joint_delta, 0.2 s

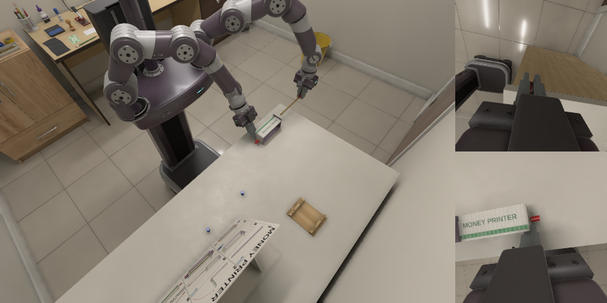R joints -57 30 58 65 -75 27 127, 394 140 33, 53 0 -85, -1 -100 -1, 0. L joints 38 59 -2 91 0 32 52, 423 474 43, -1 0 -100, 100 -1 -1, 11. Torso joints 700. Base. Camera 776 -374 863, -41 37 -83, 73 68 -6

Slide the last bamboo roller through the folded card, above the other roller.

R500503498498502500499499 L500500500500500500500490 B500500500
